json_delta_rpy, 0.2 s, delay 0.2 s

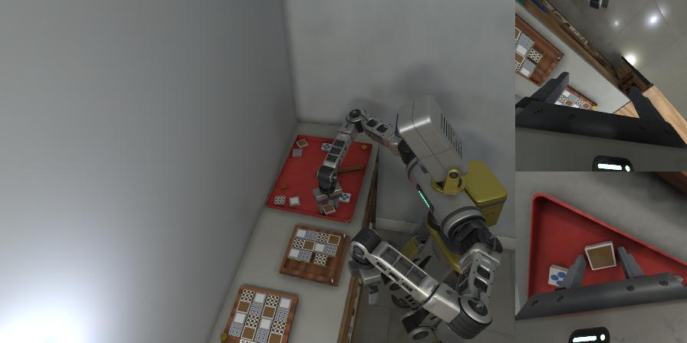R 359 -302 17, 0 0 -100, 100 10 0, 59. L 402 221 298, 0 0 -100, 0 100 0, 110. Base. Camera 649 830 1466, -2 -71 -71, -97 19 -16

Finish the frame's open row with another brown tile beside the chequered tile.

{"right": {"rotation": {"roll": 0.0, "pitch": 0.0, "yaw": 0.1}, "grip": 0.32}}
